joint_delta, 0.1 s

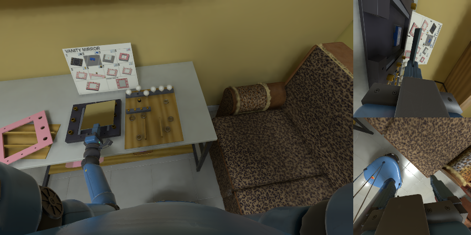R joints 99 -8 117 0 -109 -76, 32 -511 117, 0 0 -100, -40 -92 0, 94. L joints 41 -3 73 -68 30 154, 526 465 99, 97 22 -12, 11 7 99, 4. Torso joints 772. Base. Camera 101 3 884, 54 3 -84, 5 -100 0

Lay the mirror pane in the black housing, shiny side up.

R501501498500501499500 L549555422501560483496 B500500500
